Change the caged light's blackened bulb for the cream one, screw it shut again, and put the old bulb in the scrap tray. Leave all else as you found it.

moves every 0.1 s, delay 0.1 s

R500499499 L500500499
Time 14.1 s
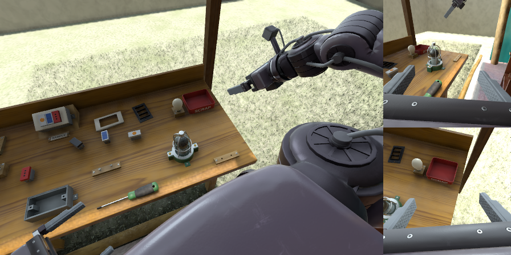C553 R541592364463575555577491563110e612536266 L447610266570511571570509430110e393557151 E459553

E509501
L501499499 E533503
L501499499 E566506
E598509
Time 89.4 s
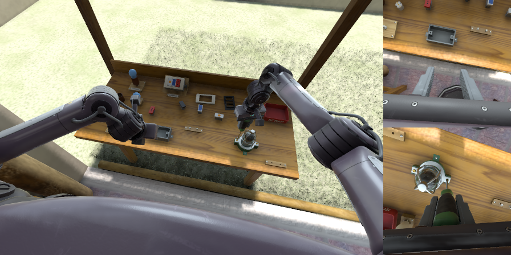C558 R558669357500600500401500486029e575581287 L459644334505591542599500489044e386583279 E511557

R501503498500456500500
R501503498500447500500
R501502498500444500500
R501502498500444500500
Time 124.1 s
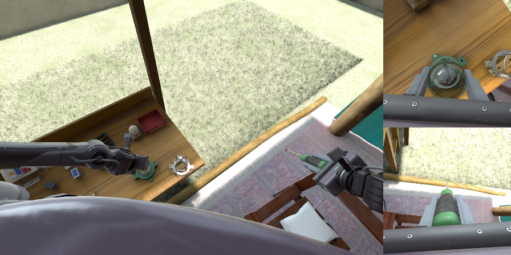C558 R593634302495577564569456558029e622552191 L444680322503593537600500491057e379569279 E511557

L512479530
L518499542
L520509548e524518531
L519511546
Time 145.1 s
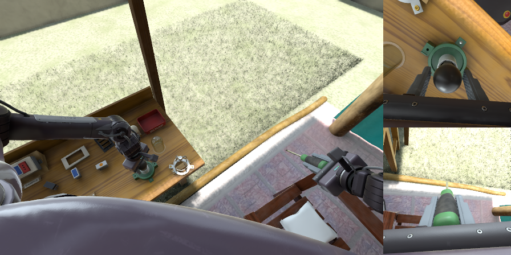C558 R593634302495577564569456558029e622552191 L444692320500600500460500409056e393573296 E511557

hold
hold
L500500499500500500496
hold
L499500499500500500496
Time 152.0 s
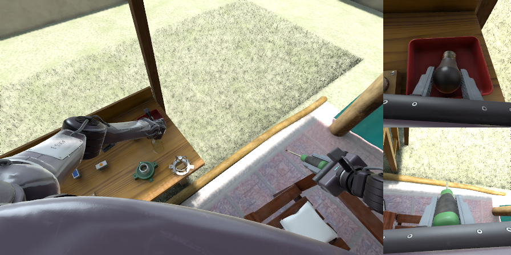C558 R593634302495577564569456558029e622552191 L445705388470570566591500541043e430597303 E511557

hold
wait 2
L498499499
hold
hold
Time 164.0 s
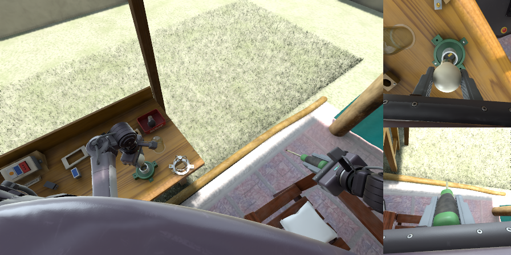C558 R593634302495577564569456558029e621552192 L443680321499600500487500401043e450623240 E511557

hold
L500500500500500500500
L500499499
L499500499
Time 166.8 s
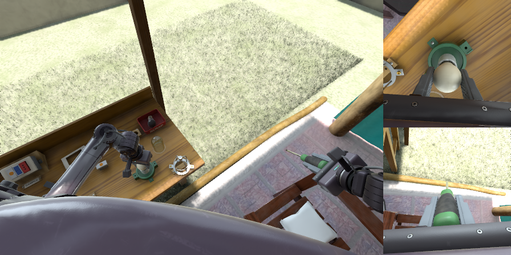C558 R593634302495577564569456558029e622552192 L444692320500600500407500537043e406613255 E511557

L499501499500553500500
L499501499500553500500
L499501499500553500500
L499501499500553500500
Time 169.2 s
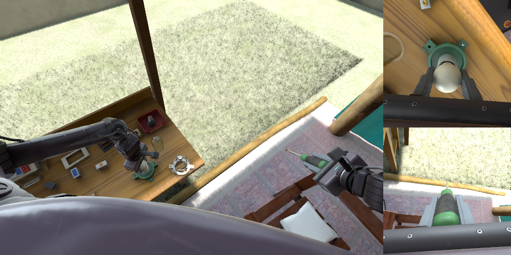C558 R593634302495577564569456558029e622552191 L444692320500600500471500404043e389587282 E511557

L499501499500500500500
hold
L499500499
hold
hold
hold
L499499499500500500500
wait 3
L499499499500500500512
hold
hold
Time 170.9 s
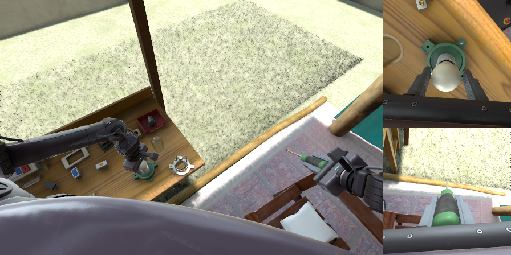C558 R593634302495577564569456558029e622552191 L444692320500600500469500405055e389587282 E511557

L501500500500492500500
L500500500500481500500
L500499499500475500500
L499499499500474500500
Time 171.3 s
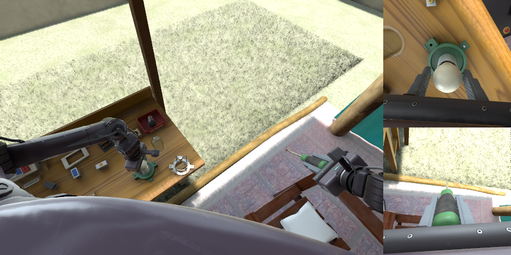C558 R593634302495577564569456558029e622552191 L444692320500600500493500400055e390588281 E511557

L499499499500467501500
L499499499500456501500
L500499499500449500500
L500499499501447500500
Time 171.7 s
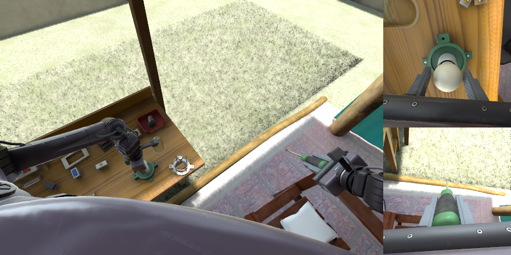C558 R593634302495577564569456558029e622552191 L444692320500600500544500410055e390589280 E511557

L500500499501447500500
L500500499500447500500
L499500499500447500500
L500500500500447500500
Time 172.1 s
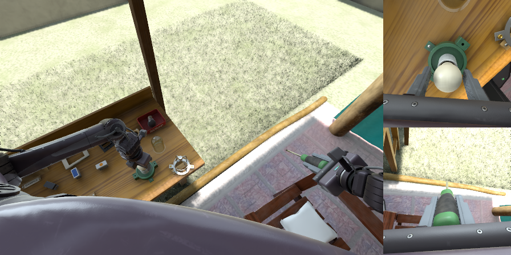C558 R593634302495577564569456558029e622552191 L444692320500600500598500480055e390593275 E511557

L500499499500447500500
L499499499500447501500e505512490
L500500499500447500500
L499500499500446500500
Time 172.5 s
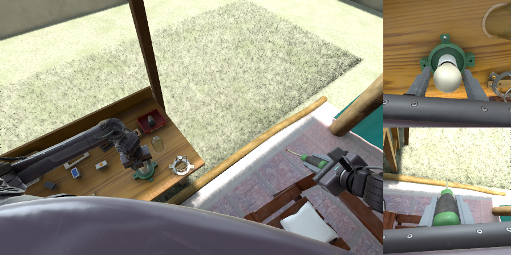C558 R593634302495577564569456558029e622552191 L444692320500600500587500549055e392596272 E511557

L499500499500446500500
L499500499500447501500
L500500499500447501500
L500499499500447500500
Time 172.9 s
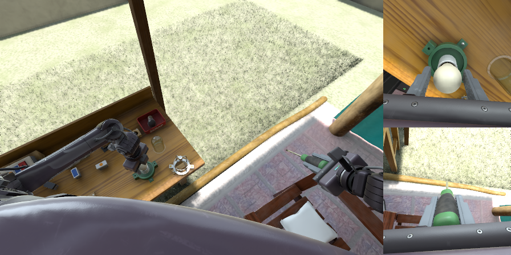C558 R593634302495577564569456558029e622552191 L444692320500600500523500597055e394601268 E511557

L500499499500447500500e511514486
L500500499500447500500
L500500499500447500500
L499499500500448500500
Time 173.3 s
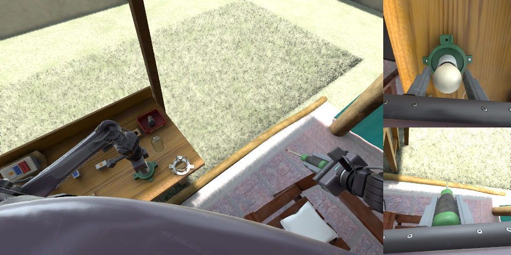C558 R593634302495577564569456558029e622552191 L444692320500600500445500584055e398607262 E511557

L499500499500448500500
L500500499500447501500
L500500499500447501500e522515486
L500500499500447500500
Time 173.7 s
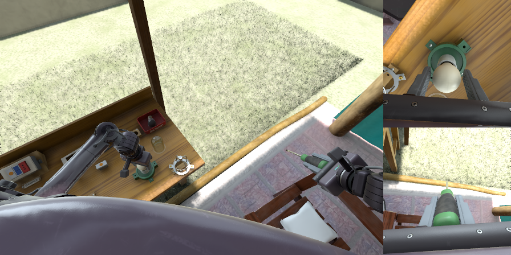C558 R593634302495577564569456558029e622552191 L444692320500600500400500508055e407614254 E511557

L500500499500447500500
L500499499500447500500
L499499500500447500500
L500500500501447500500e537512481
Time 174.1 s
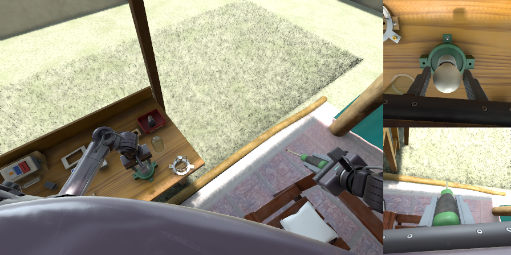C558 R593634302495577564569456558029e622552191 L444692320500600500420500441055e416618249 E511557

L500500500500448501500
L499500498500447501500
L499499499501447501500
L499499500501448500500e523501481
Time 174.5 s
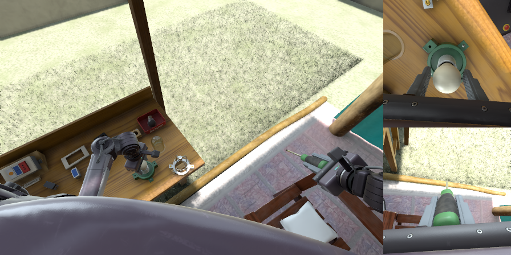C558 R593634302495577564569456558029e622552191 L444692320500600500489500401055e431623241 E511557

L499499500500462500500
L499500499500483500500
hold
hold
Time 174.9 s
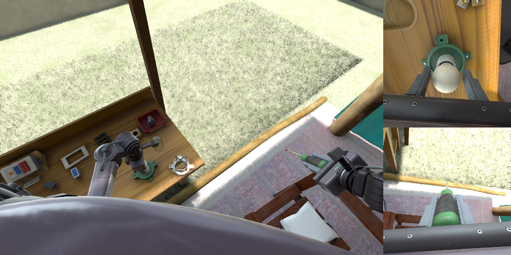C558 R593634302495577564569456558029e622552192 L444692320500600499534499406055e438623236 E511557

hold
hold
hold
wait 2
L499500500500478500500e508499492
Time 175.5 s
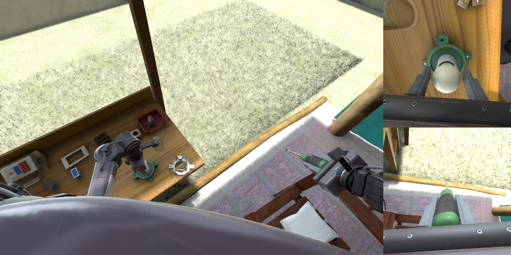C558 R593634302495577564569456558029e622552191 L444692320500600500533500406055e438623235 E511557

L499500500500459500495
L500500498500470500500e508498491
hold
L499499499500498500500
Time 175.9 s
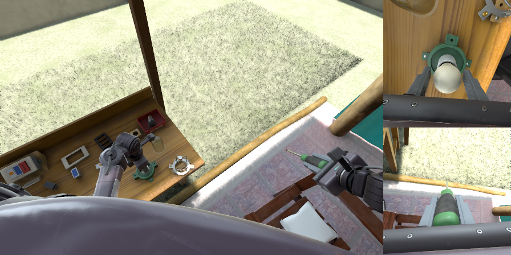C558 R593634302495577564569456558029e622552192 L444692320500600500567500426055e442622232 E511557

L498499500500500500495
L499500500
L499500499500500500495
hold
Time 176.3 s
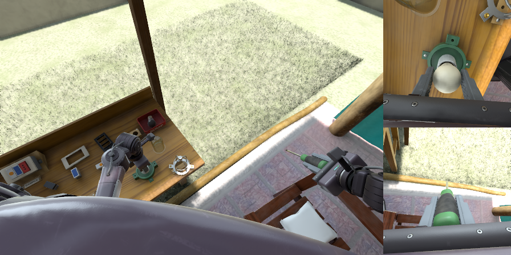C558 R593634302495577564569456558029e622552192 L444692320500600500567500426045e442622232 E511557

L499500499500504500500
L499500499500523500500
L499501499500542500495
L499501499500551500500
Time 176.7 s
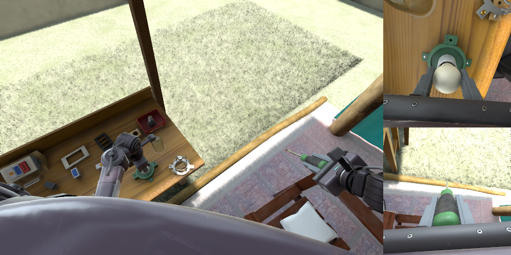C558 R593634302495577564569456558029e622552192 L444692320500600500556500417043e441623232 E511557

L499501499500553500500
L499501499500553500500
L499501499500554499500e485501513
L499501499500553499500
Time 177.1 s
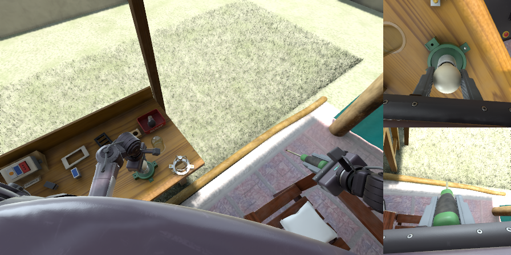C558 R593634302495577564569456558029e622552192 L444692320500600500470500405043e436623237 E511557

L499501499500553500500
L499501500500553500500
L499501500500553500500e470496519
L500501500500553500500
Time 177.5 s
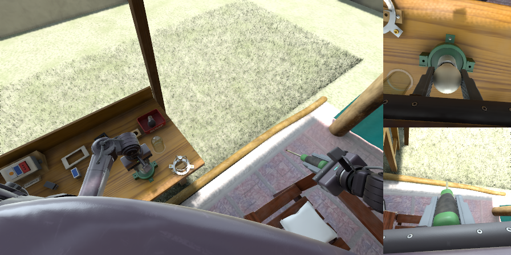C558 R593634302495577564569456558029e622552192 L444693320500600500410500456043e425622244 E511557

L500501500500553499500
L500501500500553499500
L500500500500553500500
L500500500500553500500
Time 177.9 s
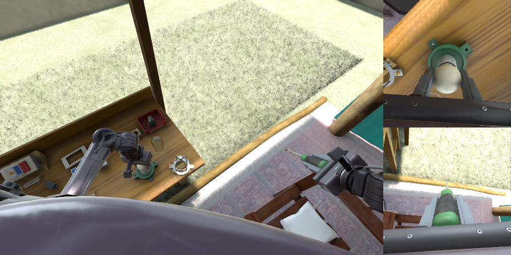C558 R593634302495577564569456558029e622552192 L444692320500600500403500526043e415618250 E511557

L500501500500553499500
L500500500500553499500
L500500499500553500500
L500500499500553500500
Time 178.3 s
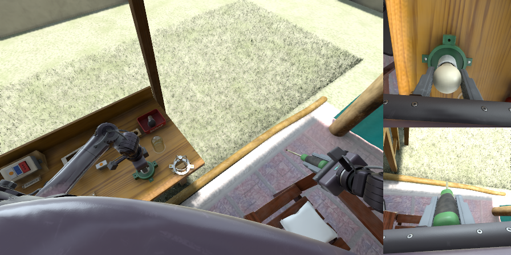C558 R593634302495577564569456558029e622552192 L444693320500600500462500593043e402610259 E511557

L500500499500553500500
L500500499500552500500
L500500499500553500500e492490512
L500500499500553500500
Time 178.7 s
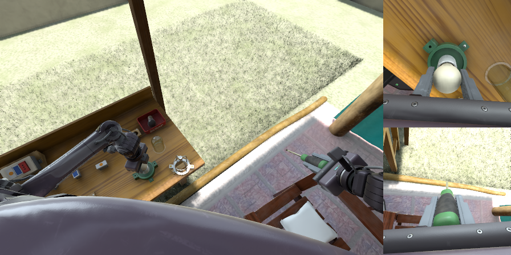C558 R593634302495577564569456558029e622552191 L444693320500600500531500595043e397605263 E511557

L500500499500553500500
L500500499500553500500
L500500499499553500500
L500500498499553500500
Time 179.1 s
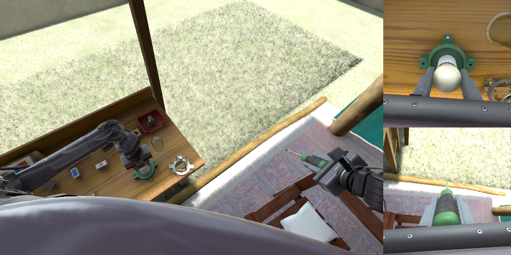C558 R593634302495577564569456558029e622552191 L444693320500600500590500543043e394600269 E511557

L500500498500553500500
L499500498500553500500
L499500498500553500500
L499500499500553500500
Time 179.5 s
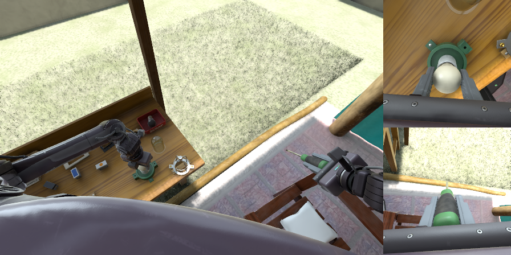C558 R593634302495577564569456558029e622552191 L444693320500600500593500464043e391595273 E511557

L499500499500554500500e500495507
L499500499500555500500
L500500499500551500500
L500500500500532500500
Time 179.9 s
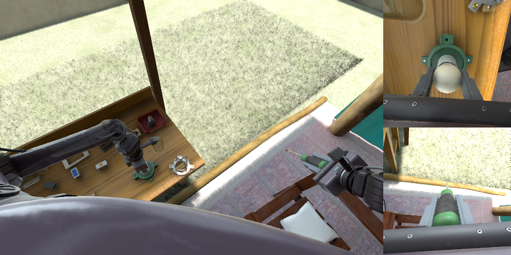C558 R593634302495577564569456558029e622552191 L444693320500600500539500408044e391592277 E511557

L500500500500513500500
hold
hold
L499500499500501499514
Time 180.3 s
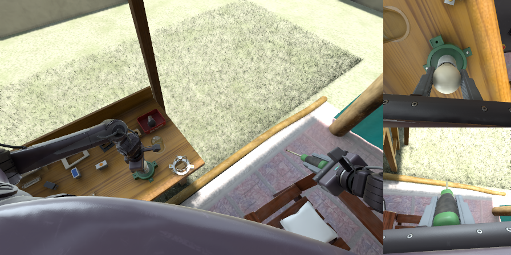C558 R593634302495577564569456558029e622552191 L444693320499600500512500401043e390591278 E511557

hold
hold
hold
L499499500
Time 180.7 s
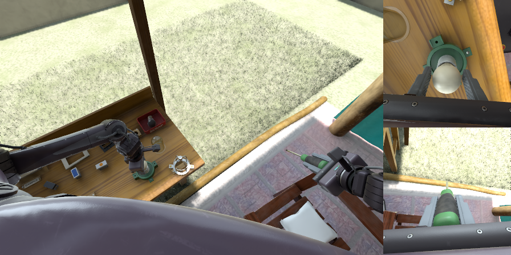C558 R593634302495577564569456558029e622552191 L444693320500600500512500401057e390591278 E511557

hold
L500499499500492500500
L500499499500477500500
L500499499500467500500
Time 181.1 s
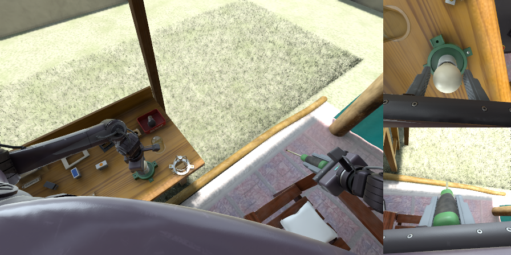C558 R593634302495577564569456558029e622552191 L444693320500600500516500401057e390591278 E511557

L499500499500464500500
L499500499500463500500
L500499499500464500500
L500500499500472500500
